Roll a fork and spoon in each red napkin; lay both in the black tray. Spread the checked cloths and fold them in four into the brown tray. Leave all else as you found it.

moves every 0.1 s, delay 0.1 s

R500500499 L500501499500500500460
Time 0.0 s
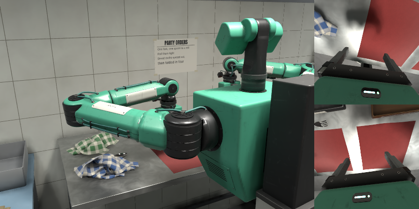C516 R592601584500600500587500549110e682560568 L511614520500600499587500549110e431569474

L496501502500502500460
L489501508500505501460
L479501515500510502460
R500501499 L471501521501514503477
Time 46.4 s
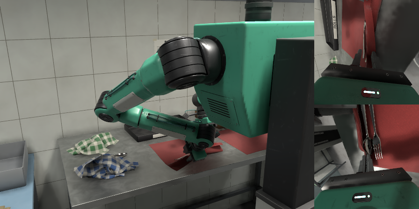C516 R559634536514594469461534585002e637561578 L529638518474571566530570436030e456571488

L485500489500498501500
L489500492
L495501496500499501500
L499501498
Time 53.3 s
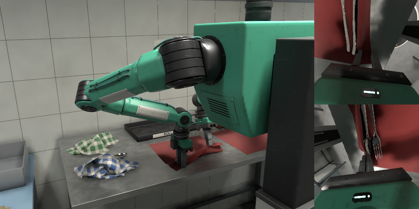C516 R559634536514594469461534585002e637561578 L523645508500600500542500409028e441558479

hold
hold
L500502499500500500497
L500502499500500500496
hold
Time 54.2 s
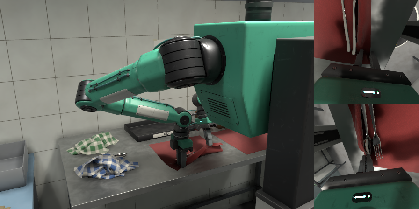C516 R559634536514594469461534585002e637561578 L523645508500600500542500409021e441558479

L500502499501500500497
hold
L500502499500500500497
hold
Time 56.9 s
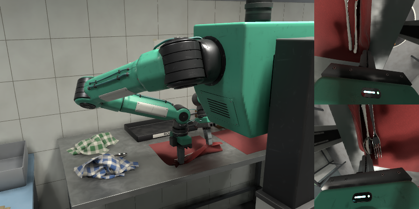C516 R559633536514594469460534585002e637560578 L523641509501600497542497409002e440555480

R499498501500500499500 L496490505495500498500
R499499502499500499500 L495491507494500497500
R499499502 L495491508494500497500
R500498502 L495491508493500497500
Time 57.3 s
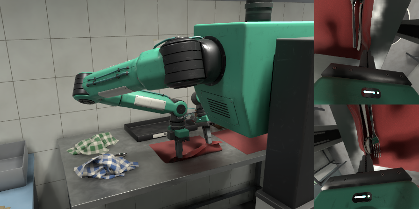C516 R558632537515593468461536585002e637560578 L521636512504599490542489410002e439551481

R500498501 L495492508493500496500
R499499501499500500500 L495494509492500496500
R499499502 L494496509491500496500
R499498502499500499500 L495497510490500496500
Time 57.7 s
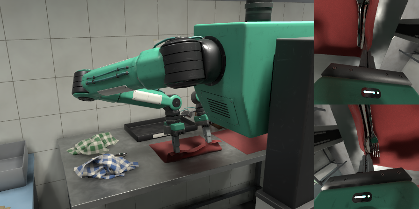C516 R558631538515593467461536585002e637560579 L519632515509598481541479411002e439548481

R500499501 L496499507491500496500
R500499500 L498500505494500497500
L499500502497500498500
hold
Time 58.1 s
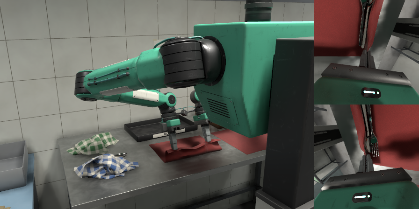C516 R557630539516593466461538584002e636559579 L517631520515593467539463416002e440549483

R500501499
hold
hold
R500502500 L500502501499500500500
R499503502499500500500 L499504504498501500500
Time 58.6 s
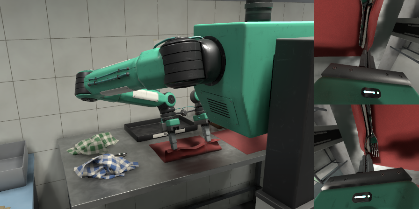C516 R557630539516593466461537584002e636559579 L517631520516593466539462416002e440549483

R499504504498501500500 L497507506497501499500
R498505505 L496508507496501498500
R498506505499501499500 L496508508495501497500
R498506504499501499500 L497509508495501498500
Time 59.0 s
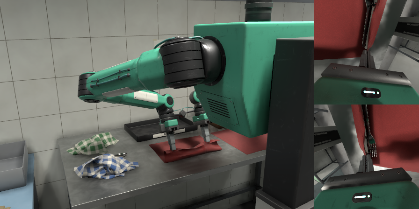C516 R557632541516592464462539584002e636560579 L516633523517591461537458417002e442551484

R498507505499501499500 L498511508497501499500
R498507504 L498512506498500499500e507504506
R498507504499500500500 L498512505
R498507503499500500500 L497513504499500499500
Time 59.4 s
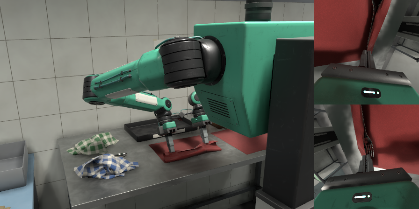C516 R556634543516591462463541584002e635561578 L514638526519588456535452420002e445554487

R499506503 L498511503
R499504502 L499508502499500500500
R499502501500500500500
hold
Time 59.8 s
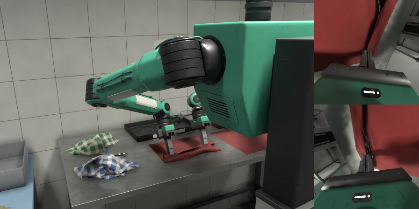C516 R555636545517591462464542583002e634562578 L513642528520587455535451420002e447556488

hold
hold
R501501499500500500540
R501501499500500500540
R500501499500500500540
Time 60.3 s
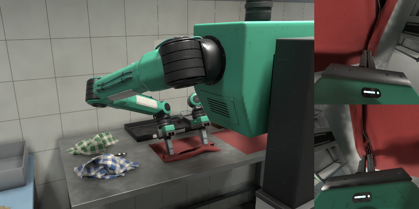C516 R555637545517591461464542583017e634562578 L514642528520587455535450420002e448557488

R500500499500500500539
hold
hold
R500500499502500500500
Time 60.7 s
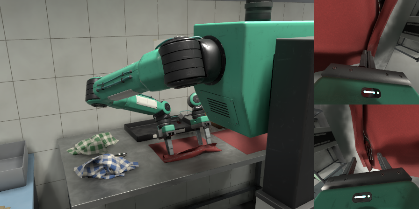C516 R555637545517591461464542583066e634562578 L514642528520587455535451420002e448557488

R500498498504500502500
R499495496507500504500
R499492494511500505500
R498493493513500505500 L500501499
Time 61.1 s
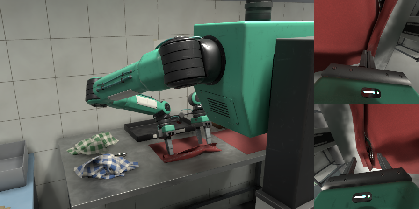C516 R555635544513594469462534586066e635561578 L514642528520587455535450420002e448557488

R497497492513500506500
R495500491513500506500
R495500491513500506500
R495500492512500505500e492499501
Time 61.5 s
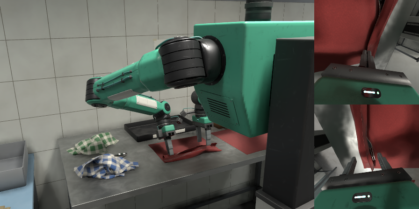C516 R553633541505599488460513591066e635560579 L513642528520587455535450420002e448557488

R496500493509500504500e492499501
R497501495505500503500
R499501498502500501500
hold
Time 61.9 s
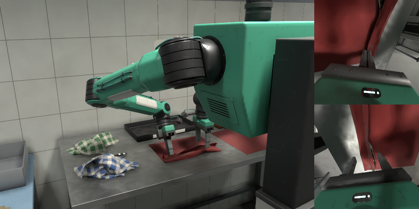C516 R551633538500600500460500592066e632560579 L513642528520587455535450420002e448557488

hold
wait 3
L500500500500500500514
hold
hold
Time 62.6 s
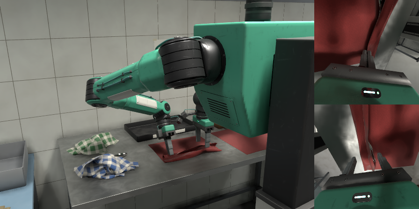C516 R551633539500600500460500592066e632560579 L513642528520587454535450421002e448557488

L501501499
hold
hold
L500498500502500501500
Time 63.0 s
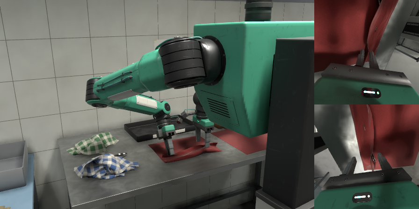C516 R551633539500600500460500592066e632560579 L513642528520587454535450421016e448557488

L501493502508500503500
L501489504512500505500
L501487504513500506500
L501490503510500504500
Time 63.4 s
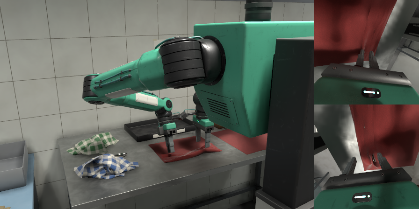C516 R551633539500600500460500592066e632560579 L514639529515593466537462415016e445553487

L501495501505500502500
hold
hold
L505501497505500502540
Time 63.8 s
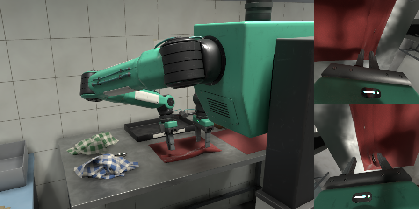C516 R551633539500600500460500592066e632560579 L514636530512595472538470413016e444551486

L509501495510500505540e499492502
L511500494512500506538
L511499495513500506500
R501501499 L511500495513500505500
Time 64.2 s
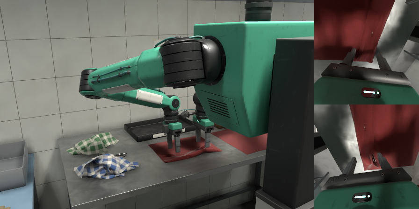C516 R551633539500600500460500592066e632560579 L517636529505599486540485409066e443548487

L510500495512500505500
L507500496507500503500
L503500498
hold
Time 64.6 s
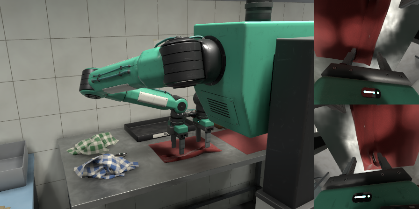C516 R551633538500600500460500592066e632560579 L521636527500600500540500408066e444548487

hold
R500504499500500500495 L500503499
R501508500 L501506499
R502512500 L501510499
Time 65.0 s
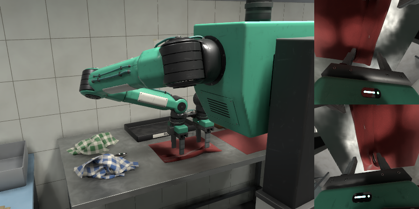C516 R551634538500600499460501592061e632560579 L521637527500600500540500408066e444548487

R502516501 L501513499
R501518501 L501514499
R501517500 L501513499501500500500
R502513500 L500510499
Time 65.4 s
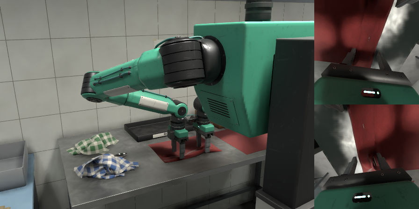C516 R552641539500600499460501592061e632563578 L521642527500600500540500408066e445551487

R501510500 L500507499
R501506499 L501504499
L501502499
hold
